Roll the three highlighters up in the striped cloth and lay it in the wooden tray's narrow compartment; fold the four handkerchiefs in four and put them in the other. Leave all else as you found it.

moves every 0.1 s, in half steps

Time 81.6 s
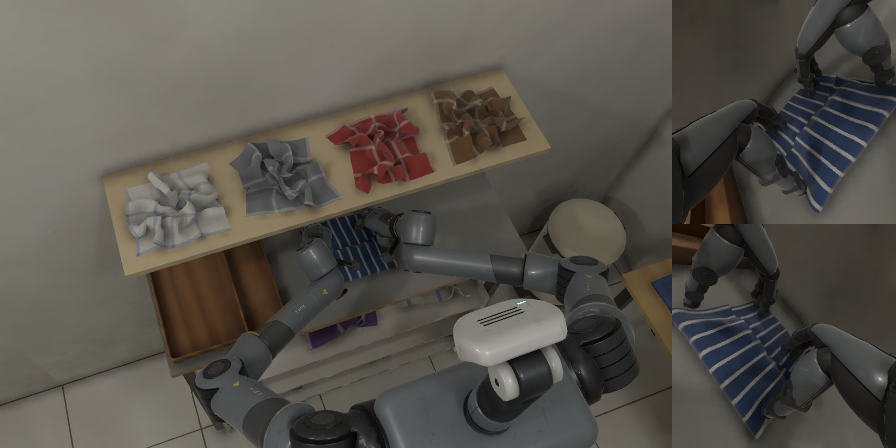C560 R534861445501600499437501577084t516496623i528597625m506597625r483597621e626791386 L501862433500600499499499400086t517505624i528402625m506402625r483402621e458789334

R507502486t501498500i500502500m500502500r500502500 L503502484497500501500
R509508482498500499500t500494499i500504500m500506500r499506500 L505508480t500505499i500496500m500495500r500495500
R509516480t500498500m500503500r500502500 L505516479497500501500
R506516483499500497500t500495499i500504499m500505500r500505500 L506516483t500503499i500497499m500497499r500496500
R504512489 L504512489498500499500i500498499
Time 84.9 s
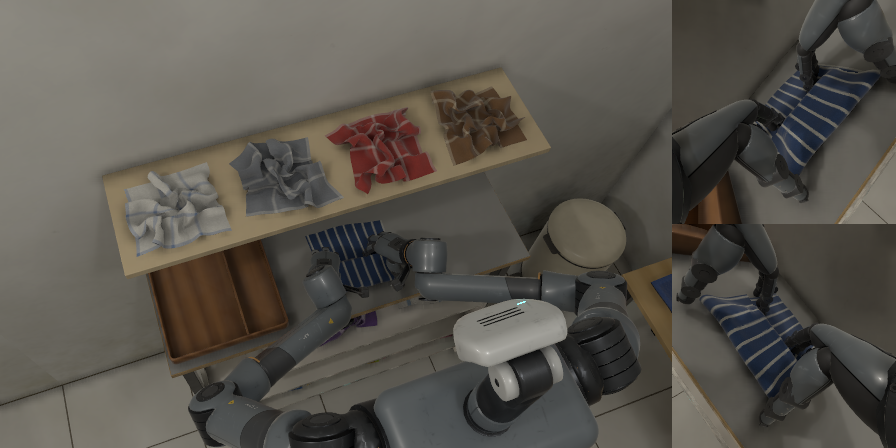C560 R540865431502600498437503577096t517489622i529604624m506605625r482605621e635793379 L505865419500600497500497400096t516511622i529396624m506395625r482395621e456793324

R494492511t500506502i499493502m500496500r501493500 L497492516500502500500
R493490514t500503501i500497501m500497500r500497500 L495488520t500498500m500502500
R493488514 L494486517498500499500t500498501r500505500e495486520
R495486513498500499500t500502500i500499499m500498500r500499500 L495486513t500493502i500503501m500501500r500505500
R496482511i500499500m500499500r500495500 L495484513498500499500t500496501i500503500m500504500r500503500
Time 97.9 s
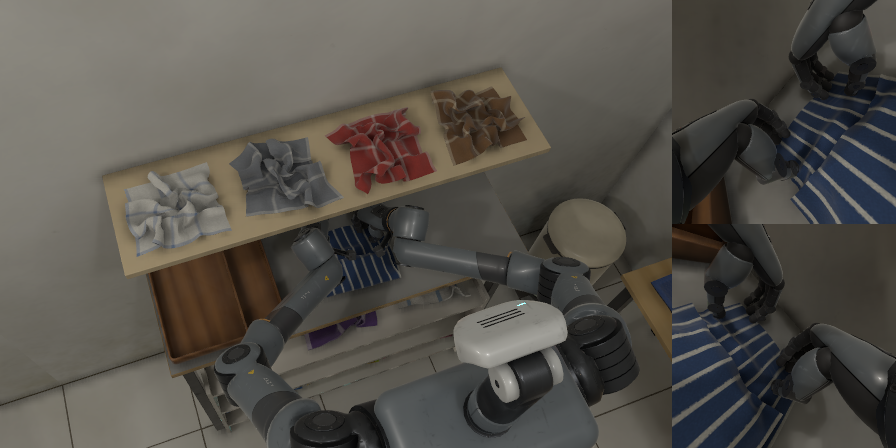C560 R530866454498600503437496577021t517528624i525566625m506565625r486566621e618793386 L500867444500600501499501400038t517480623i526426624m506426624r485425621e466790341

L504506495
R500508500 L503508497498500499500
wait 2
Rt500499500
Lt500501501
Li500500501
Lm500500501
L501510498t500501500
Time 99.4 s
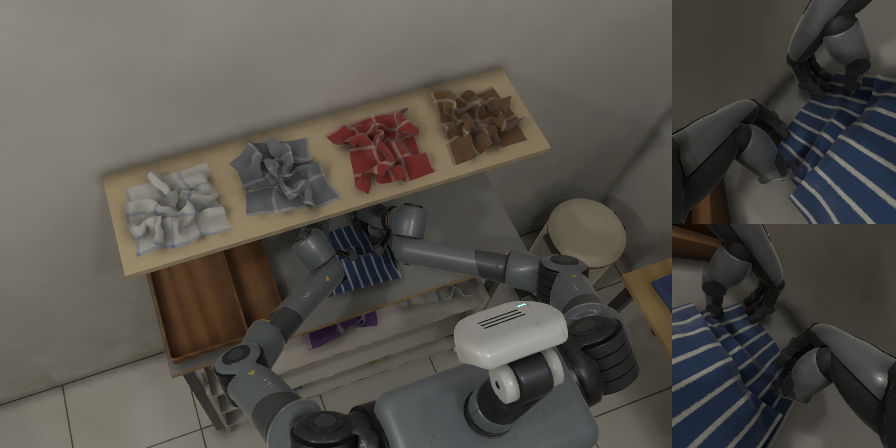C560 R530866454499600502437498577021t517528624i525566625m506565625r486566621e617793387 L500867443500600501499501400038t517481624i526426625m506426624r485425621e466790341

Li500500499
R502512501
Lm500500501
hold
Lt501501500
Lt501499500i500501500m500501500r500502500
L500508500498500499500t501493499i500502500r501506500
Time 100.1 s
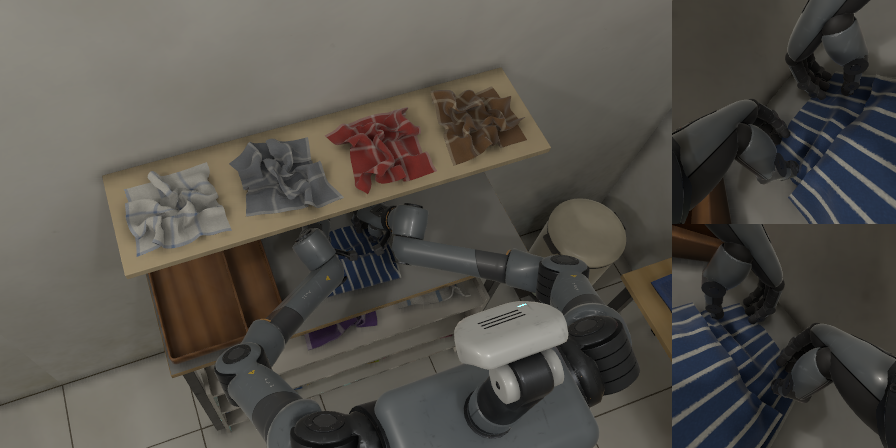C560 R530866454499600502437498577021t517528624i525566625m506565625r486566621e617792387 L500867443500600500498500400037t516480624i526426624m506427624r485426621e466790341

R502510501 Lt501486497i500506499m500503499
R502510501498500499500t500499500 L499510502496498501500t502480496i499510499m500505499
R502508501 Lt501484496i499510498m500506499r500502500
L499508497t501489497i499509498m500505499r500503500
R502508501501500498500i500499500 Lt499513503i500496501m500500501r500499500
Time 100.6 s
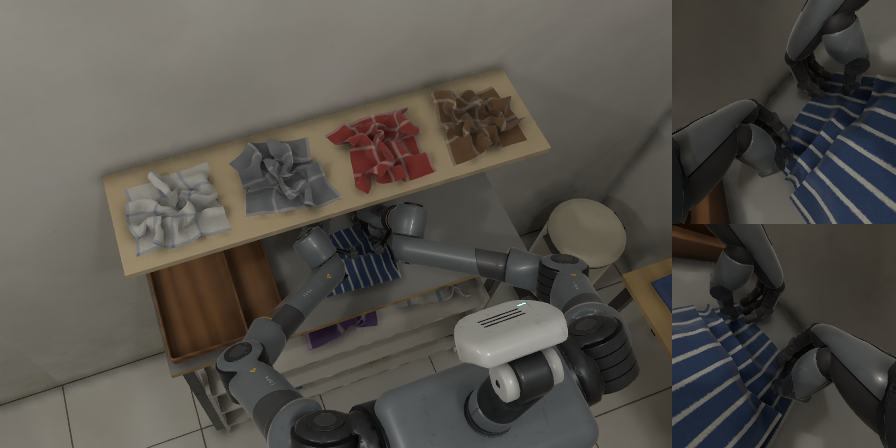C560 R530866454499600501436499577021t517528624i525566625m506565625r486566621e617792388 L501868443500600498499498400008t518459619i525437622m506433623r486433621e467790342

Rt500500499 L498508499500500500500i500495502r500499500
Rm500499500 Lt499513504i500496503m500499502r500499500
L498508499t500501501i500496502m500498501r500504500
Rt500501501i500499500r500499500 L498508499500500500500t500491498i500501500m500501500
R500510500t500505499i500495499m500498499r501494499 Lt501482495i500505498m500503499r500504500
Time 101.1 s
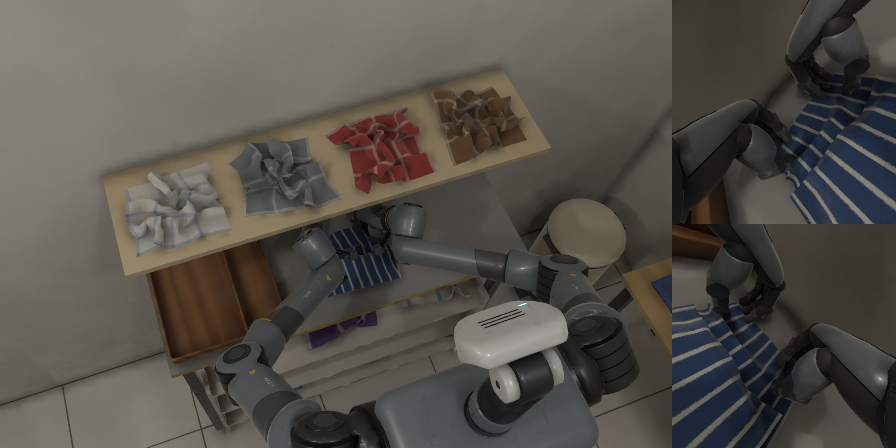C560 R530866454499600501436498577020t517528623i525564625m506565625r486565621e617792387 L500867443500600500499500400017t517468622i525435624m506433624r486435621e466790341

Rt501512497i499492497m500496498r501493500 Lt502481495i499507498m500504499
Rt502519494i499488496m500494498r501494500 L498508499500500500500t501488496m500504499r500502500
R501508503 Lt500497500i500502500m500502500r500502500
L498508499500500500500t498515505i500496502m500501502r500500499
Rm500498500r500498500 Lt499510504m500497502r500502500
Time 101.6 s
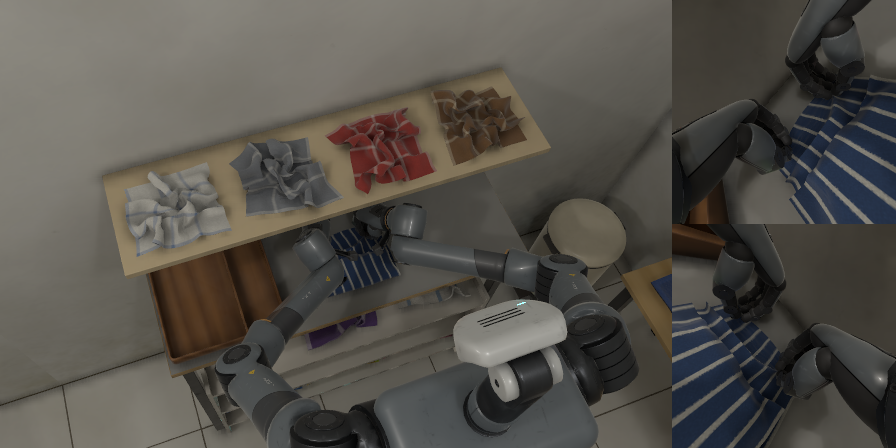C560 R530867454500600501436499577000t517542619i524556622m506559623r486558621e617792387 L500868443500600501499501400005t517460621i525441623m506437623r486437621e466791341

R503506499t501506498i500495499m500498500 L499508497500500500500t499511504m500498502r500501500
R502508501499500502500m500498500r500498500 Li500497502m500500501r500503500
R502508501501500503500t501506499i499494499m500497500r500498500 L498508499502500501500t500498499i500500501m500501500r500503500
R502510501t501507498i499494498r500498500 Lt501490497i500505499m500503499
Ri500494499m500498500r500498500 Lt502484494i499507497m500505498r500502500
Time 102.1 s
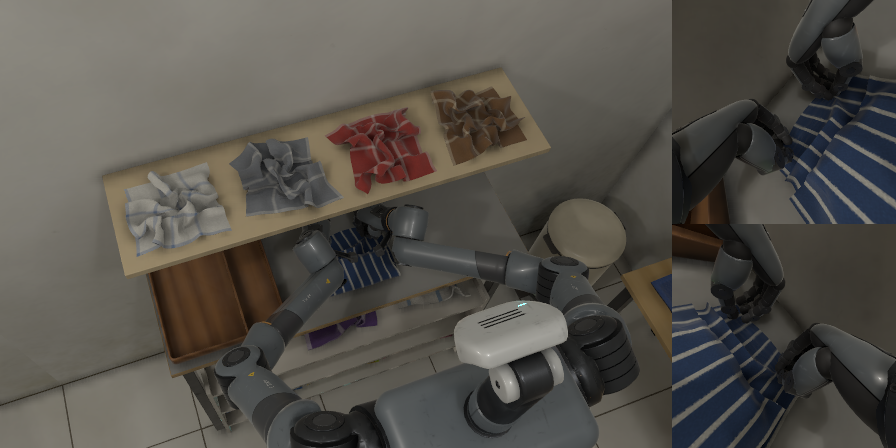C560 R529867454498600502436497577000t517545619i524554622m506556623r487555621e617793387 L500867443500600502499502400001t518457621i525441624m506438623r486441621e466791340

R503510499500500500500t502507498m500497500r500497500 L498510499500500500500m500504499
L498508499502500501500t501492497i500505498r500501500
R499502502t502508497i499493497 L499502502500500500500t499512504i500499502m500500502
Rt502509497m500497499r500498500 Lt499512505m500501502
L499502502i500500502
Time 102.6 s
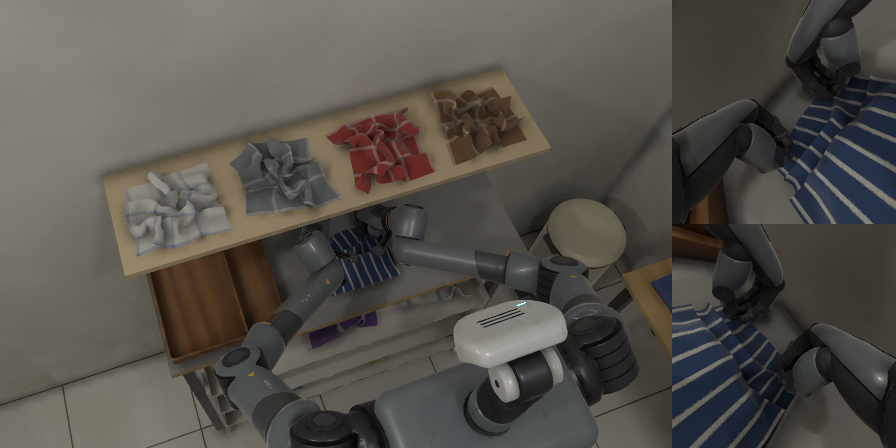C560 R529867454498600502436497577000t516545620i524553623m506553623r487552621e617793387 L501867443500600503498503400001t517460622i524443624m506442624r486442621e466791340

Lt500498500i500499500m500499500r500503500
Ri499492498 Lt501489497i500504498m500502499r500504500
R500500500i499492498 Lt501488496i500505498m500503499r500504500
R500494500t502504499i500496499m500501500r500502500 L500496500t501493498i500503500m500502500
R499486502t501494502i500503500m500505501r499507500 L500486500t500511502i500497501m500497501r500496500
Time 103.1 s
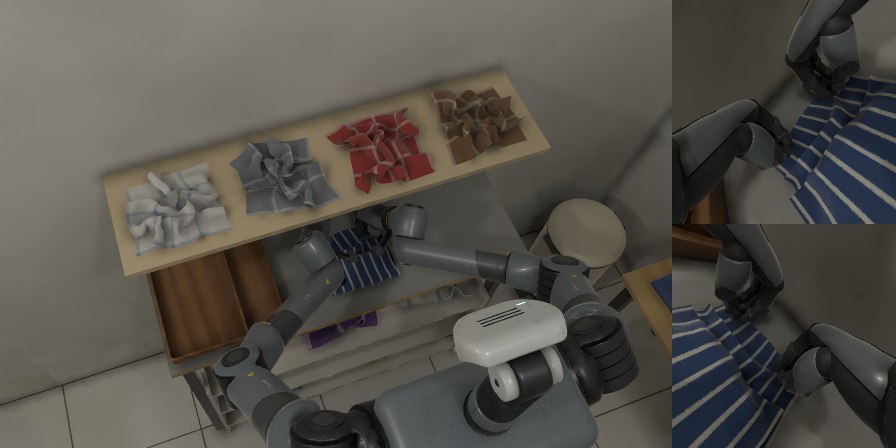C560 R529866454498600502436497577000t516544621i524553624m506554623r487552621e618793387 L500867443500600503499503400000t517455621i524444624m506444624r487446621e466791339

R499476502t501488503i501508501m500508502r499508500 L499476502i500497501
R500472500t500490503i501506501m500506502r499507500 L500472500t500510502i500497501r500495500
R501478498t500489502i501508501m500507501r499508500 L501476498
R501486498t500495501i500503500m500503500r500504500 L499484497t500503500i500498500m500498500r500497500
R499490496500502500500t500493500i501506500m500506500r499506500 L498488495502500501500t500502500r500498500
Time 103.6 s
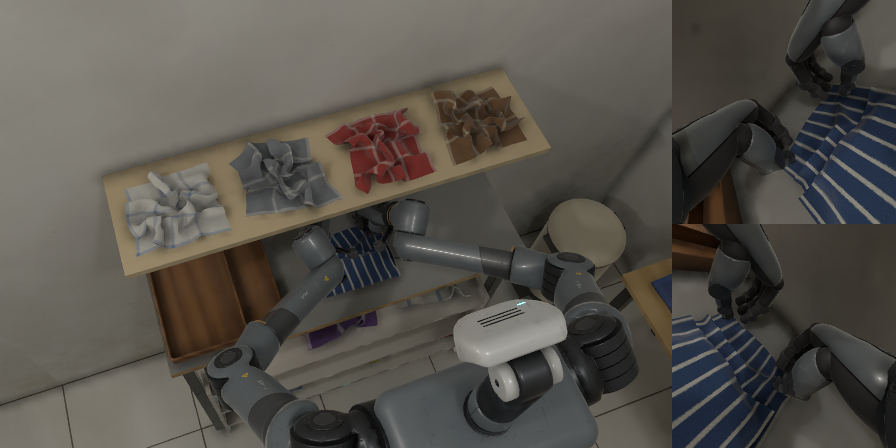C560 R529860454498600502436497577015t517531624i525562625m506563625r486563621e620791388 L500861443500600503499503400010t517466623i525440625m506440624r486440621e463790339

R500492494t500498500i500501500m500501500r500501500 L495492490504500499500t500502500i500498500m500498500r500498500
R500494489500504500500t500494500i501506500m500506500r499506500 L491494484504500499500
R499494485500506500500t500498500i500502500m500502500r500502500 L488496479504502499500t500502500i500498500m500498500r500498500
R499496485t500494500i501506500m500506500r499506500 L487496476506502500500
R499496485502504501500t500498500i500502500m500501500r500502500 L486498474508502501500t500502500i500498500m500498500r500498500
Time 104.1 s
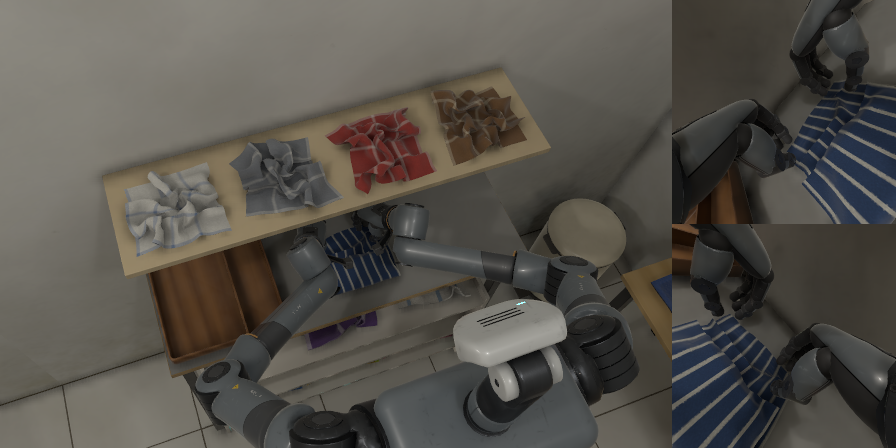C560 R529859451498600503439497579027t517525624i525569625m506569625r485569621e621792386 L497859438500600509498508400015t517469623i525438625m506438624r486437621e459790333

R500496483500506500500t500494500i501506500m500506500r499506500 L487496472509502499500
R498498480500506500500t500498500i500502500m500502500r500502500 L487496470507502498500t500502500i500498500m500498500r500498500
R498498480500506500500t500493500i501506500m500507500r499506500 L485496471506502500500
R498498480500506500500t500498500i500501500m500501500r500501500 L485496471509502499500t500502500i500498500m500498500r500498500
R498498482500506500500t500494500i501506500m500506500r499506500 L487494472509502499500
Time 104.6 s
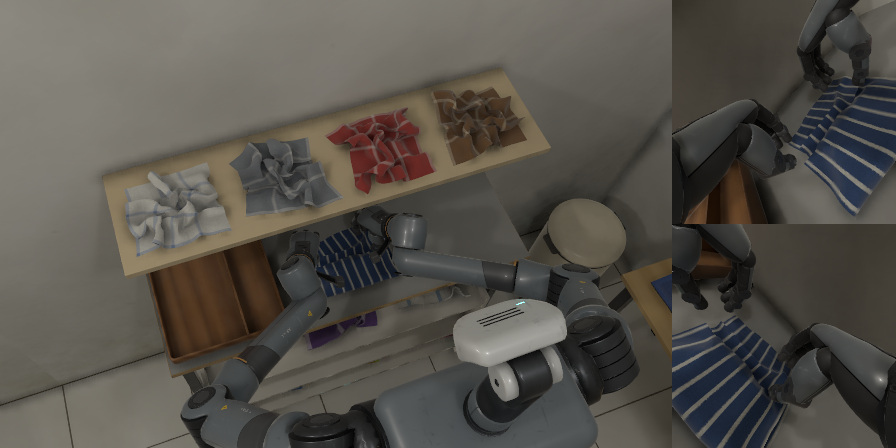C560 R529858446498600503444496583038t517519624i526574625m506574625r485574621e623795383 L493858430501599517496517401020t517471623i525435625m506435624r486435621e453792322

R498500482500506500500t500498500i500501500m500501500r500501500 L487494472506502500500
R497500480500508500500t500493500i501507500m500507500r499507500 L487494470506502500500t500501500
R497500480498508499500t500498500i500501500m500501500r500501500 L484494467509502499500i500499500e482496460
R495500479498508499500t500494500i501506500m500506500r499506500 L482492466509502499500e484496456
R492500476498508499500t500498500i500502500m500501500r500502500 L483492464509502499500t500501500m500499500r500499500e488500451
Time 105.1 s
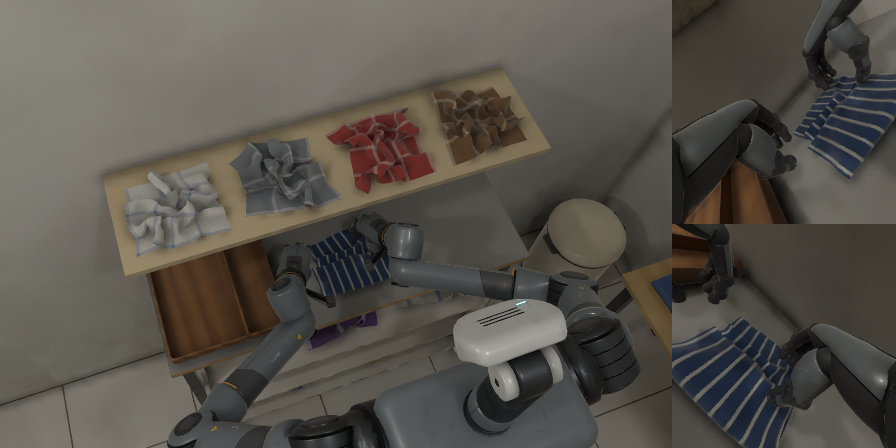C560 R528858440498600502451497587051t516513624i527580625m506580625r484581621e622797381 L489855422501597524494524403021t517472623i525434625m506434624r486434621e449792311

R492500474499508497500t500493500i501507500m500507500r499507500 L484492462509502499500
R494500475499510497500t500498500i500502500m500502500r500502500 L484492462511502500500t500501500
R492500474498510499500t500494500i501506500m500507500r499506500 L483490464511502500500
R492500476500510500500t500498500i500502500m500502500r500502500e494506494 L485492463509502499500t500501500i500499500m500499500r500499500
R492500476500508500500t500493500i501507500m500507500r499507500 L485492463509502499500
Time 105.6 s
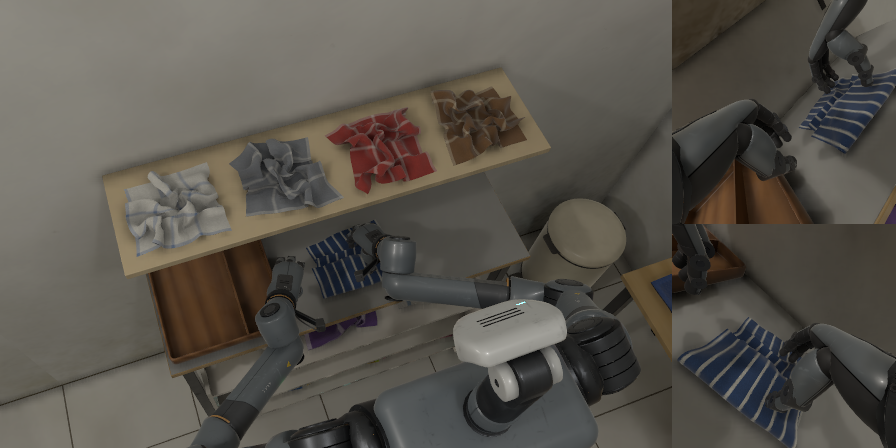C560 R526858433499600502459498591063t516507624i527586625m506587625r484587621e620800378 L485853412502594533492533406023t517473623i525433625m506433624r486433621e448792296

R493500478498508499500t500496500i500503500m500503500r500503500 L487494464509502499500
R494500481498508499500t500493500i501507500m500507500r499507499 L489494466509502499500
R493498483498508499500t500496500i500503500m500504500r500503499 L490496469509502499500t500501500i500499500m500499500r500499500
R495500483498506499500t501494500i501506500m500506500r499506500 L491498471507500498500
R496500486500506500500 L493498472507500498500
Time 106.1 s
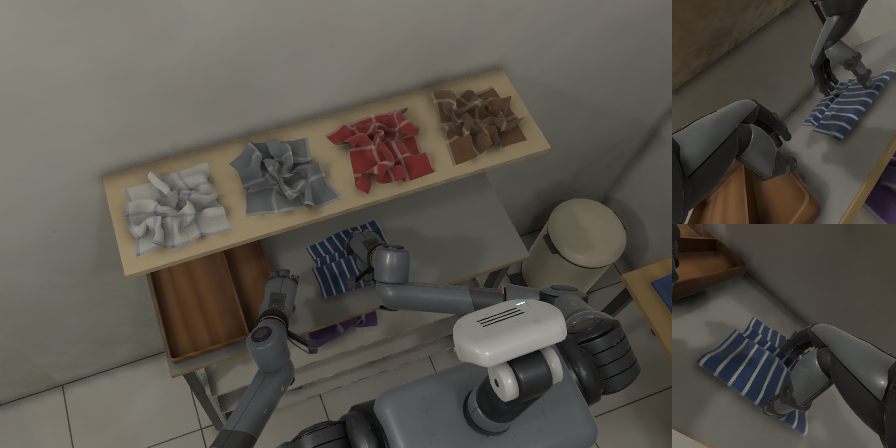C560 R524858428500600500465500594080t517499624i528595625m506595625r483595621e618802376 L482851403504591540491540409025t516474623i525432625m506432624r486432621e451794283

R496502488500506500500t500494500i501506500m500505500r499506500 L496498469507500498500
R495504490500506500500t500496500m500504500 L499500468507500498500
R497510490501508498500t500495500i500504500m500505500r500505500 L501502466506500500500
R499514491501506498500t500497499i500503499m500505499r500504500 L501502468506500500500
R500512494500504500500t500497499r500503500 L502500477504500499500
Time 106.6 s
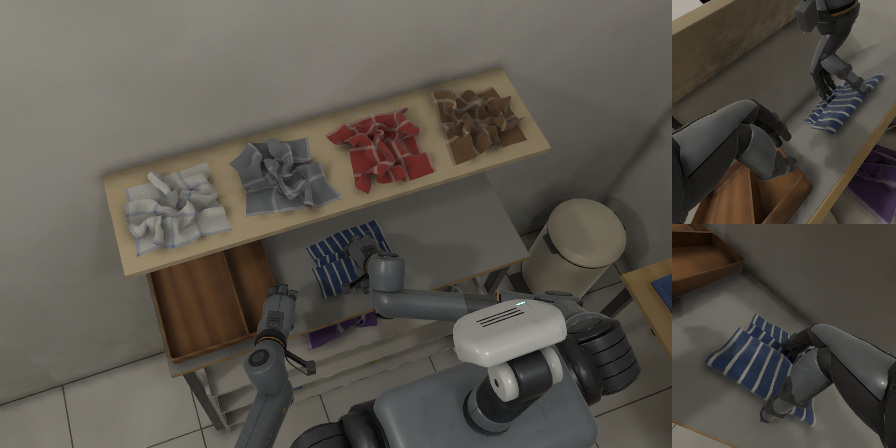C560 R523860426500600501471500596093t517492623i529601625m506602625r482602621e616804373 L481851395504589546492546412026t516474623i525432625m506432624r486432621e458796270

R499508497i500501500m500502500 L503500486
R500504500 L502500494
hold
hold
L500500500
R500502500
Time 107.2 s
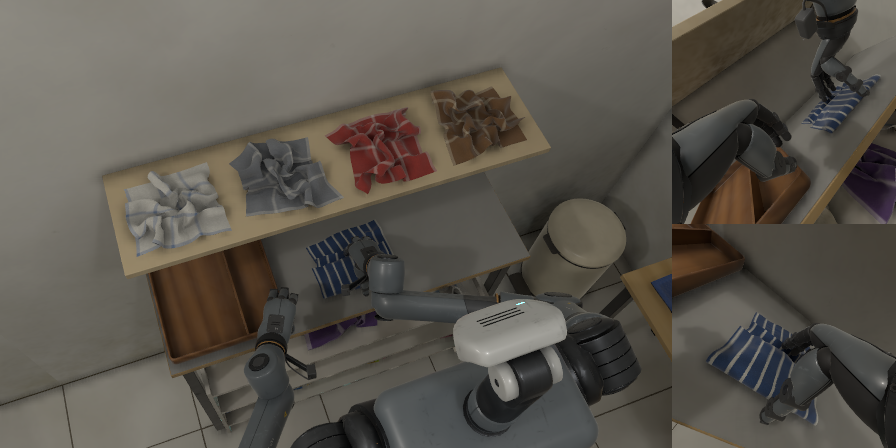C560 R523861425500600500471500596096t517491623i529603625m506603625r482603621e616804373 L482851394504589546491546412026t516474623i525432625m506432624r486432621e460797268

R499504502m500499500
R499508502
R499510502t500501500i500499500
R500510500
R500510500502502501500r500499500
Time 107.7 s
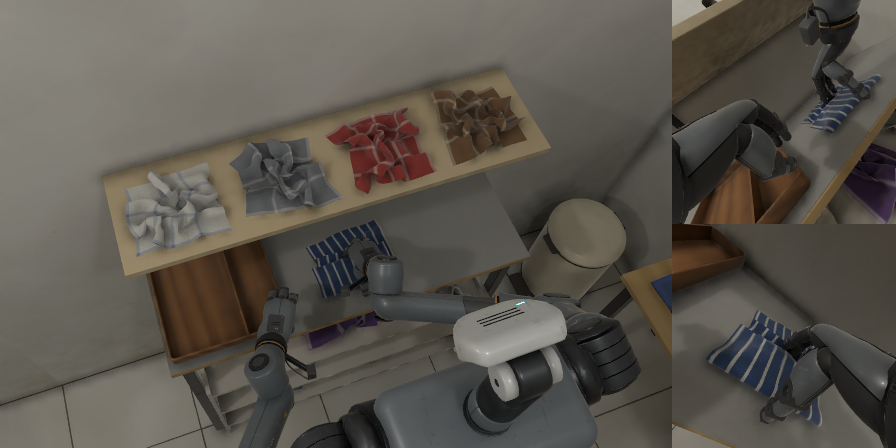C560 R523863426500600501471499596094t517492623i529601625m506602625r482603621e615805373 L482851394504589546491546412026t516474623i525432625m506432624r486432621e460797268

R500510500
R500510500
R499508502
R499506502
hold
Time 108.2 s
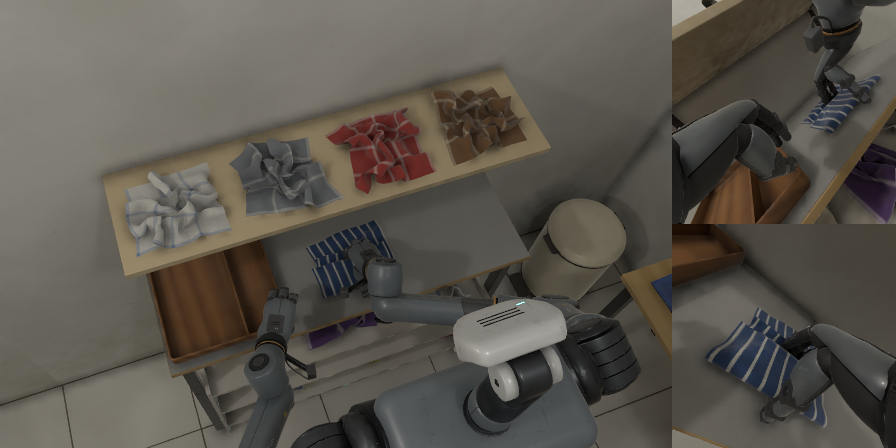C560 R523866426500600501472499596094t517492623i529602625m506602625r482602621e615805372 L482851394504589546491546412026t516474623i525432625m506432624r486432621e460797268

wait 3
R500502500
hold
R501502498
hold
R500502500
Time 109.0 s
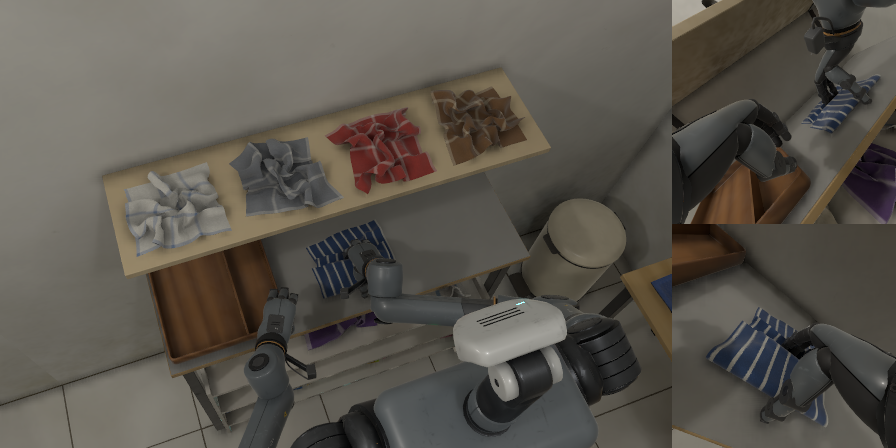C560 R523866426500600501472499596094t517492623i529602625m506602625r482602621e615805372 L482851394504589546491546412026t516474623i525432625m506432624r486432621e460797268

hold
hold
hold
Rt500502501i500498500m500498500r500498500
hold
Rt500503501i500498500m500501500r500496500
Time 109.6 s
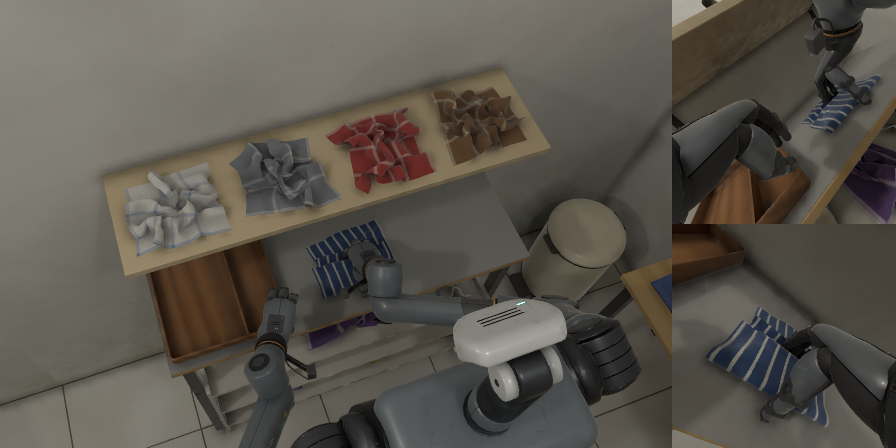C560 R523866426500600501472499596091t517493624i528600625m506601625r483600621e615805372 L482851394504589546491546412026t516474623i525432625m506432624r486432621e460797268

Rt500506501i500499501m500499500r500495500
Rt500502500i500498500m500498500r500499500
Rt500501500i500498500m500499500r500497500
Rt500503501i500496500m500499500
Rt500499500i500501500m500498500r500501500
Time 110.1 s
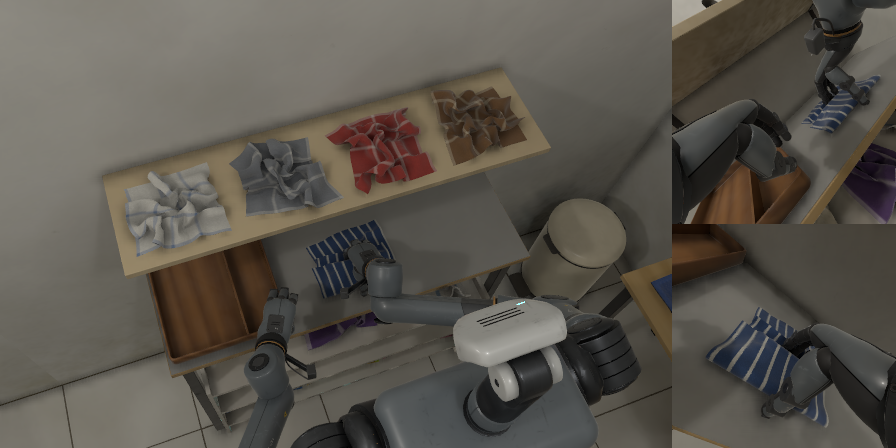C560 R523866426500600501472499596084t517498625i528596625m506600625r483595621e615805372 L482851394504589546491546412026t516474623i525432625m506432624r486432621e460797268

Rt500500499i500501500m500499500r500498500
Rt500503500i500498500m500499500
Rt500499500i500500499r500499500
Rt500502500i500499500m500498500r500498500
Rt500499499r500501500
Rt500499500i500499500m500499500r500497500
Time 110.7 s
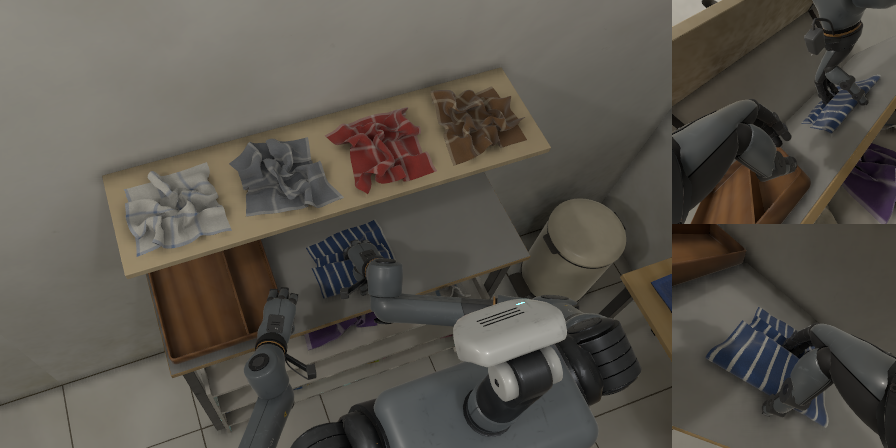C560 R523866426500600501472499596082t517499624i528596625m506597625r483594621e615805372 L482851394504589546491546412026t516474623i525432625m506432624r486432621e460797268

Rt500503500i500495500m500499500r500497500
Rt500499500i500501500m500500499r500499500
Rt500504500i500500501m500499500r500499500
Rt500499499i500501500m500498500r500502500
Rt500501500i500498500m500499501r500498500
Rt500504501i500496500m500498501r500497500
Rt500501500i500499500m500497500r500500501
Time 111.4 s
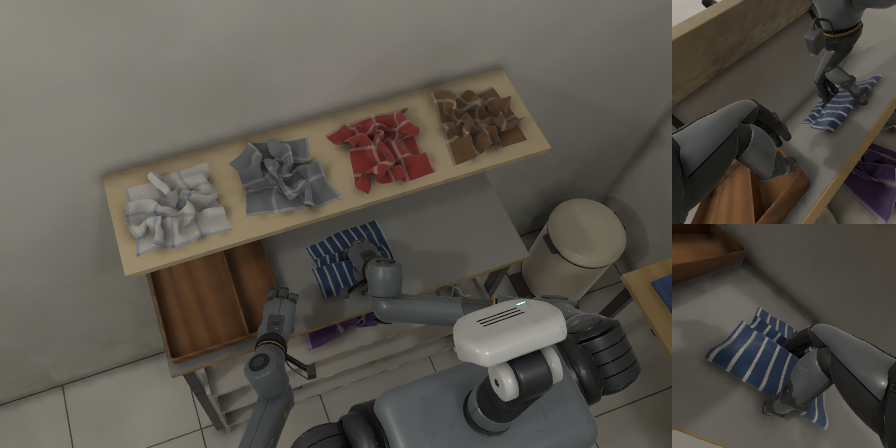C560 R523866426500600501472499596078t517500624i528594625m506596625r483592621e615805372 L482851394504589546491546412026t516474623i525432625m506432624r486432621e460797268

Rt500502500i500501500m500499500r500499500
Rt500504500i500499500m500499500
Rt500505500m500499500r500498499
Rr500498500
Rt500503500i500498500m500498500r500498500
Rt500503500i500497500m500498500r500497500
hold
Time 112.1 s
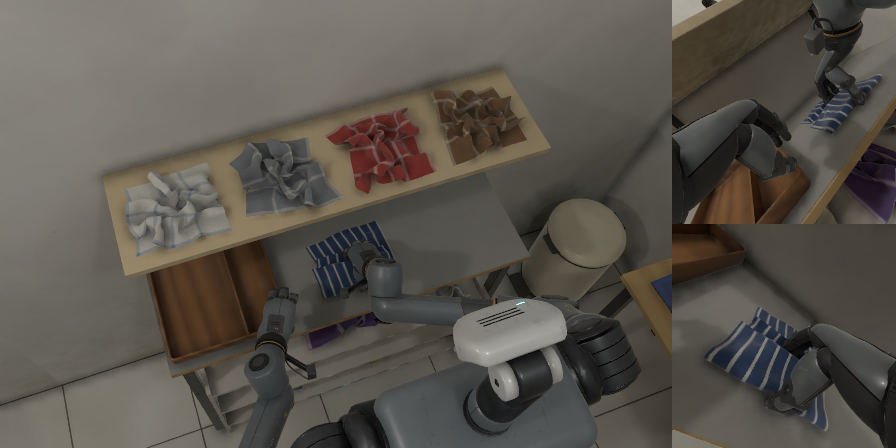C560 R523866426500600501472499596069t517506624i528592625m506592625r484590621e615805372 L482851394504589546491546412026t516474623i525432625m506432624r486432621e460797268

Rm500498500
Rr500497500
Rt500504500
Ri500497500
Rm500499500
hold
Rt500505500m500498500r500497500
hold
Ri500497500
hold
Rt500506500
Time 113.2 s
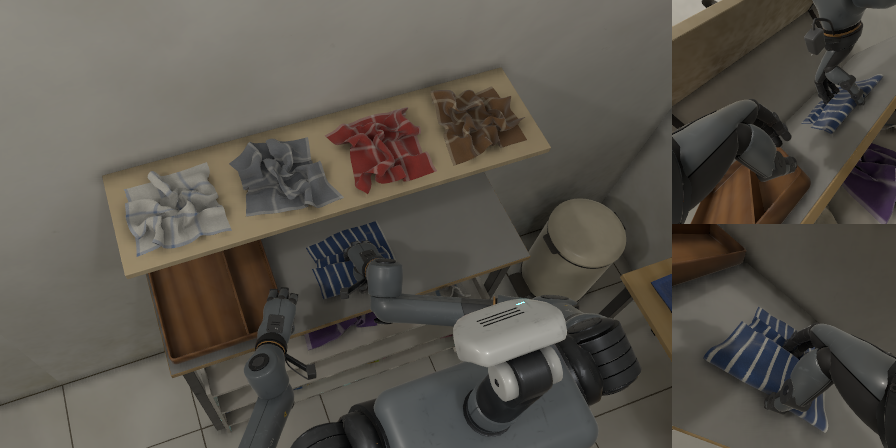C560 R523866426500600501472499596068t517505624i528590625m506590625r484588621e615805372 L482851394504589546491546412026t516474623i525432625m506432624r486432621e460797268

Rr500497500
hold
Ri500497500
hold
Rm500498500
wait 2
R501492496500494500500r500497500
R505486491501488503500
R508488488501480503500
R509496486500474500500
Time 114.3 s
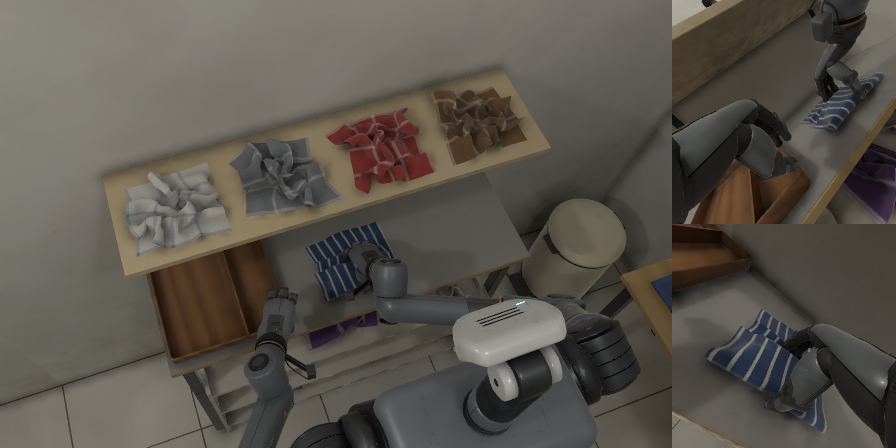C560 R524864425499600502464498593068t517505624i528590625m506589625r484588621e619804372 L482851394504589546491546412026t516474623i525432625m506432624r486432621e460797268

R509498486498470499500
R508498488498470499500
R508498488498470499500
R508500488498470499500i500497500
R510500489498470499500
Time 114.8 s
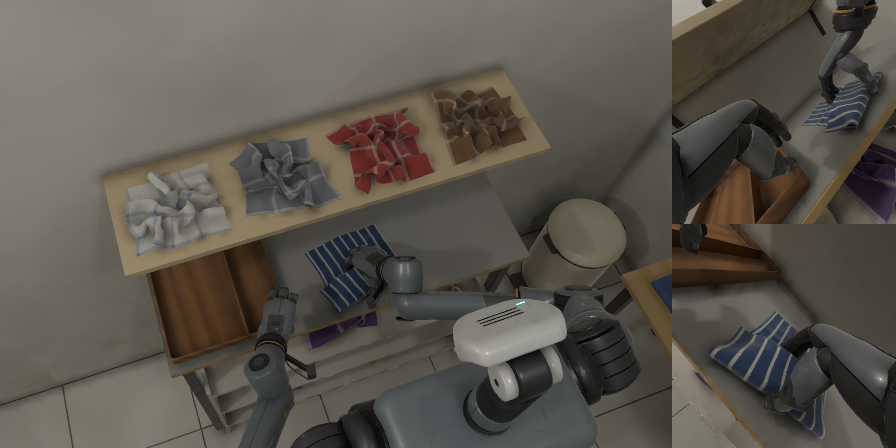C560 R526864421500600500439500579068t517505624i528590625m506589625r484588621e626800375 L482851394504589546491546412026t516474623i525432625m506432624r486432621e460797268

R510498491500472500500t500507500
R510498491500472500500r500497500e524472521
R510500489499470502500
R513500492499470502500
R513500492500470500500
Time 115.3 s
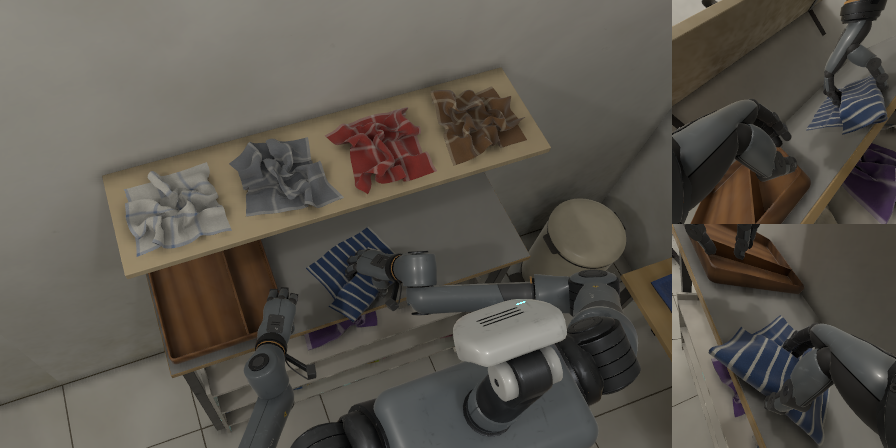C560 R529864418499600500419499559068t517505624i528590625m506589625r484588621e633793380 L482851394504589546491546412026t516474623i525432625m506432624r486432621e460797268

R515498493500470500500
R517500493498470499500
R515500495498470499500
R515500495500472500500
R517500495500470500500
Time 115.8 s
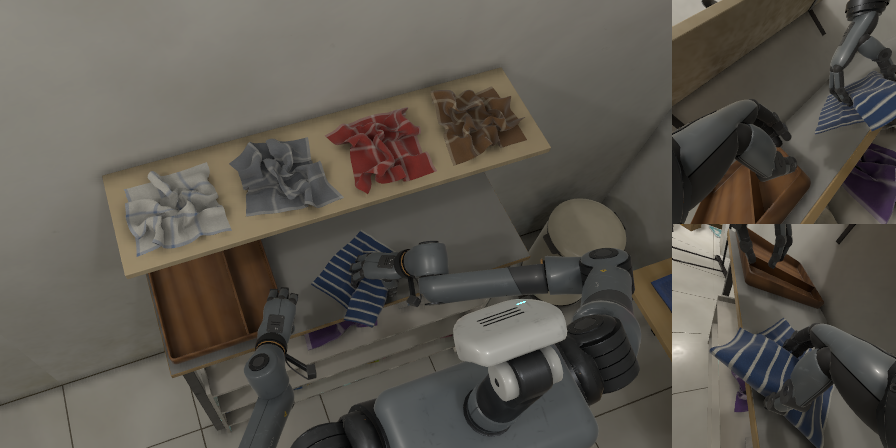C560 R533864416500600500406500534068t517505624i528590625m506589625r484588621e636784387 L482851394504589546491546412026t516474623i525432625m506432624r486432621e460797268

R516498497500470500500
R515498501500470500500
R515500501500470500500
R516500502498472499500
R517500500498472499500
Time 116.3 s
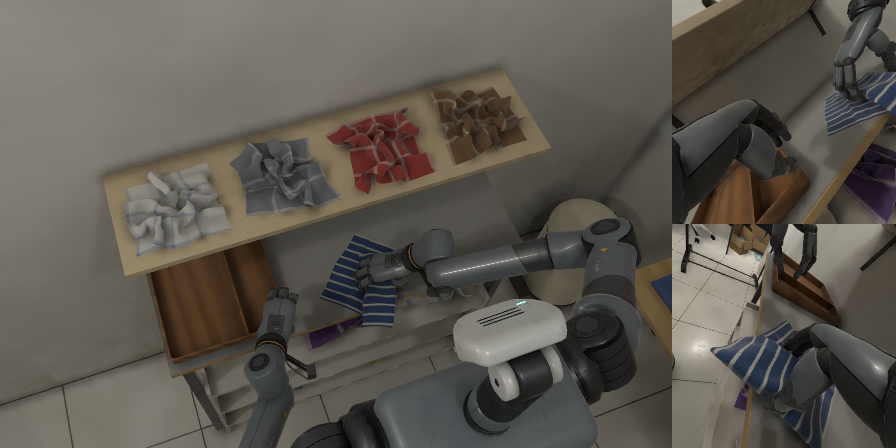C560 R538864416500600500400500506068t517505624i528590625m506589625r484588621e635770396 L482851394504589546491546412026t516474623i525432625m506432624r486432621e460797268

R516498502500470500500
R518500504500470500500
R519500507501470498500
R516498503501472498500e486484510
R513498500498476499500e498504499
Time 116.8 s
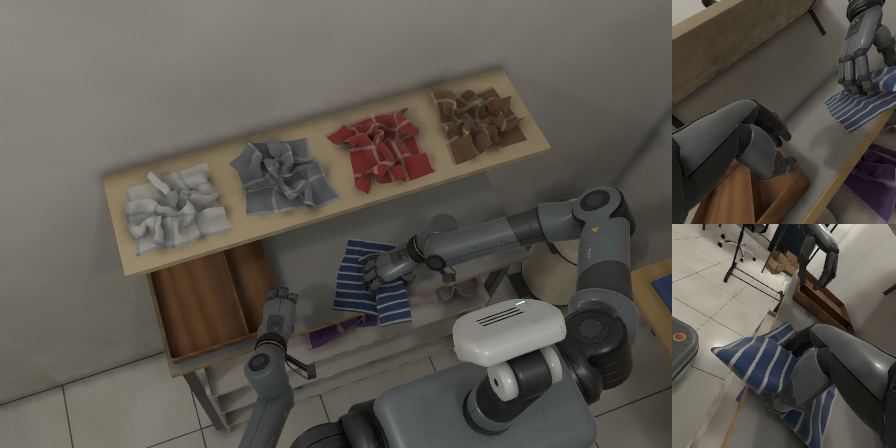C560 R542864417500600500402500478068t517505624i528590625m506589625r484587621e628758403 L482851394504589546491546412026t516474623i525432625m506432624r486432621e460797268

R509498499498482499500
R504500499
hold
hold
hold
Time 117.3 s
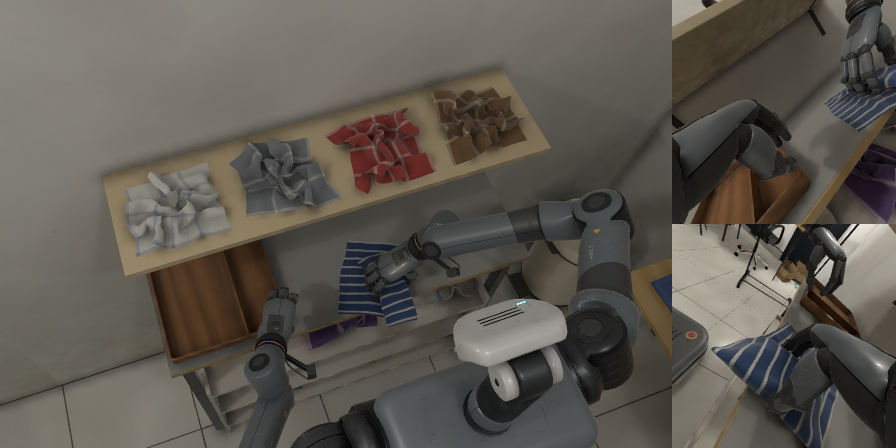C560 R543864417500600500405500470068t517505624i528590625m506589625r484587621e628759403 L482851394504589546491546412026t516474623i525432625m506432624r486432621e460797268

hold
Re515524488
R499498497e530546475
Re530556468
R500500500499500502500e525558464
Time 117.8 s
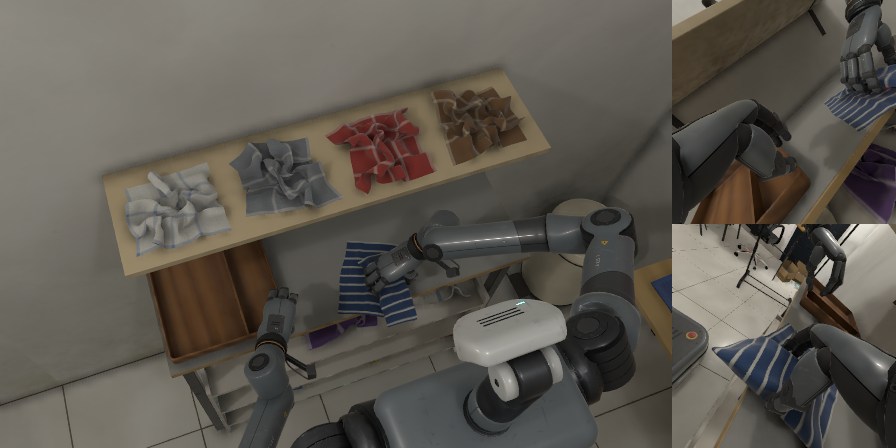C560 R543864417500600499405500470068t517505624i528590625m506589625r484587621e633767398 L482851394504589546491546412026t516474623i525432625m506432624r486432621e460797268

Re520562461
Re517562457
Re512562455
Re504564453
Re499564449
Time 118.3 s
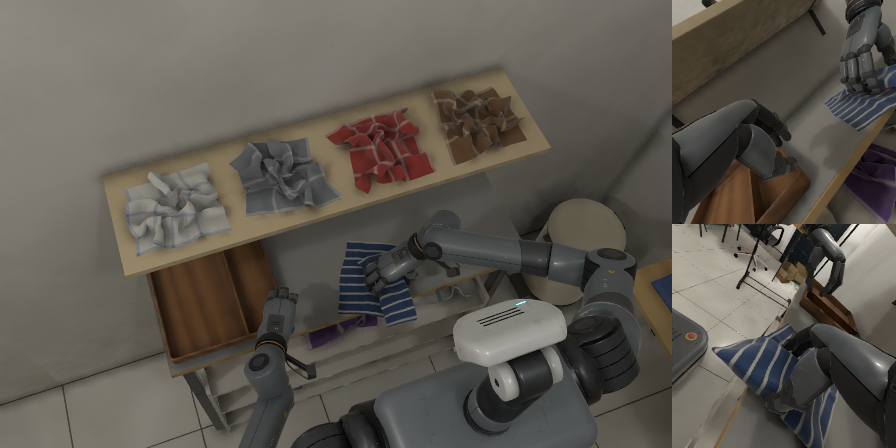C560 R543864417500600499405500470068t517505624i528590625m506589625r484587621e637784386 L482851394504589546491546412026t516474623i525432625m506432624r486432621e460797268

R498498499e491562446
R498498499e483562445
Re476560443
R500500500e470554447
Re480532467
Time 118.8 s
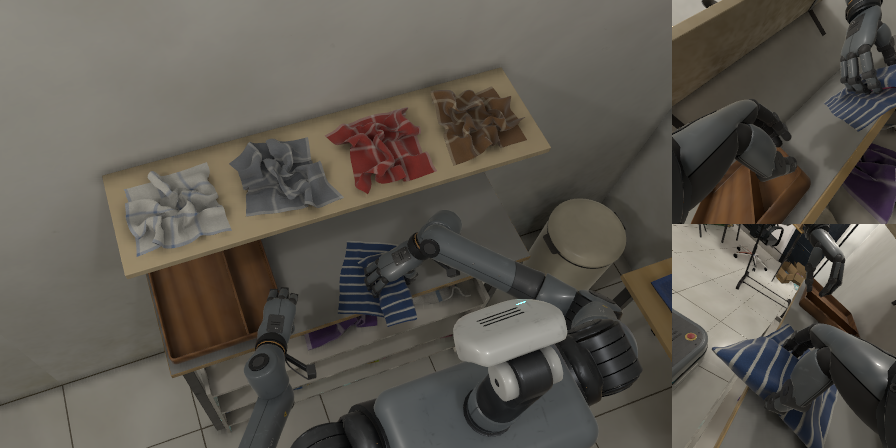C560 R543864417500600499405499470068t517505624i528590625m506589625r484587621e632801371 L482851394504589546491546412026t516474623i525432625m506432624r486432621e460797268

R500500500
hold
hold
hold
R502498501501494498500
R508498503501486498500
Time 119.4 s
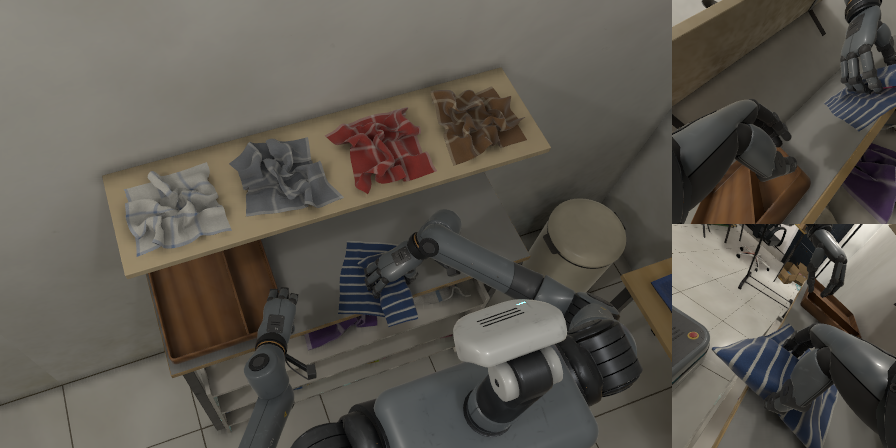C560 R544864417501600500406501467068t517505624i528590625m506589625r484587621e631802371 L482851394504589546491546412026t516474623i525432625m506432624r486432621e460797268

R513498507501478498500
R514500507501472496500r500497500
R514498509503470497500
R513498511503470497500
R513498511503468497500
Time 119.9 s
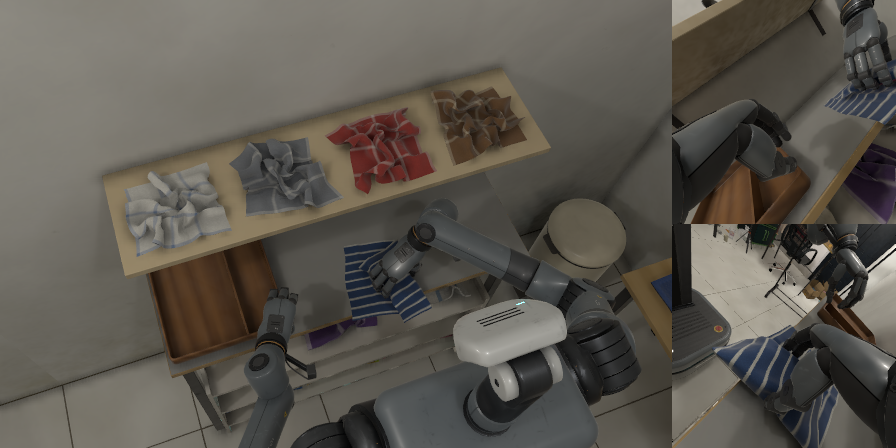C560 R548864420503600503418504443068t517505624i528590625m506589625r484587621e628798377 L482851394504589546491546412026t516474623i525432625m506432624r486432621e460797268

R511498510503468497500
R511498510501470496500
R511498510501470496500
R511498510503470497500
R509498512503470497500
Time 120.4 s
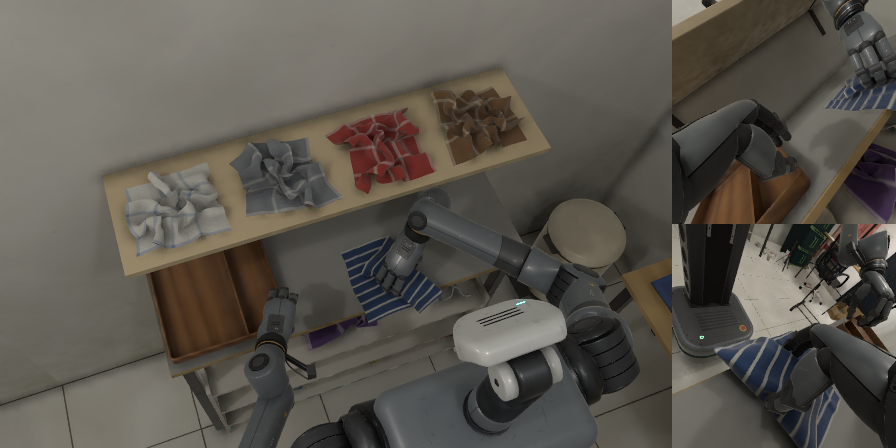C560 R551864423505600506438508422068t517505624i528590625m506589625r484587621e624795383 L482851394504589546491546412026t516474623i525432625m506432624r486432621e460797268

R508498513503470497500
R508498513503470497500
R507498515504470499500
R507498515504470499500
R507498515503470497500
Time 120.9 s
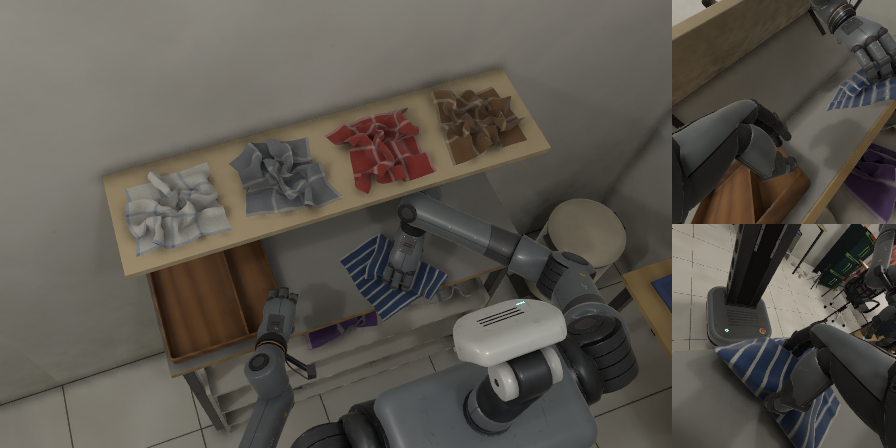C560 R553863427504599511463512408068t517505624i528590625m506589625r484587621e619791388 L482851394504589546491546412026t516474623i525432625m506432624r486432621e460797268

R505498517503470497500
R504498514503476499500
R503498510503482499500
hold
R502500501502498501500
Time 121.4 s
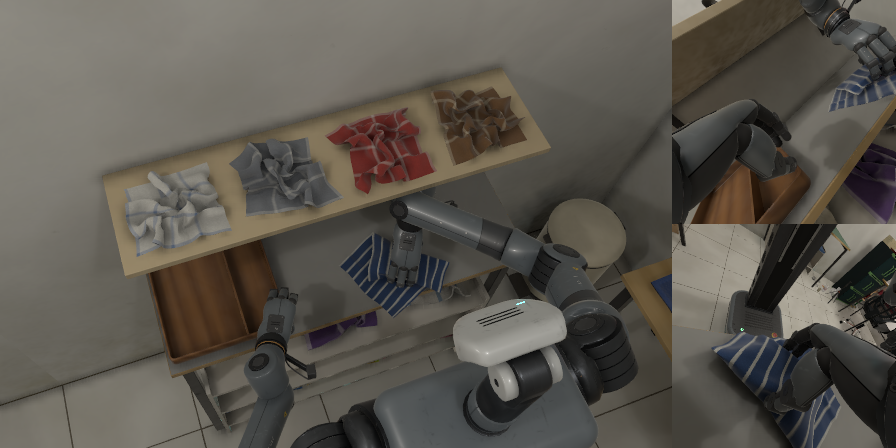C560 R554863430503599513480514403068t517505624i528590625m506589625r484587621e615789391 L482851394504589546491546412026t516474623i525432625m506432624r486432621e460797268

R500500500
hold
hold
hold
Re494516487
Re484532473
